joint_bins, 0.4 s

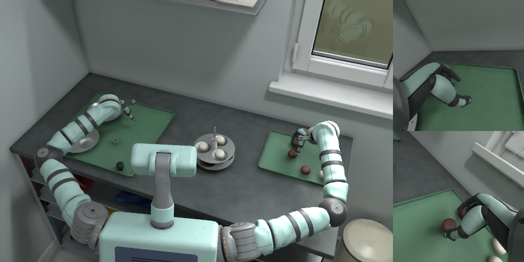R joints 66 87 -22 77 126 -83 29, 644 -431 59, -4 29 -95, 99 13 0, 36, tips 13 6 105, 13 73 106, 6 36 62. L joints 100 73 -56 90 89 -80 107, 730 249 86, 24 -42 -88, -86 -50 1, 27, tips 13 -12 104, 13 -67 106, 5 -36 62. Torso joints 64. Base. Camera -476 -177 1155, 73 9 -68, 12 -99 0

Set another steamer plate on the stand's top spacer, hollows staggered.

128 128 128 128 128 128 128 117 128 128 128 128 128 128 128 128 128 124 128 124 76 123 146 100 86 128 128 128 128 128 128 128 128 128 128 128 128 128
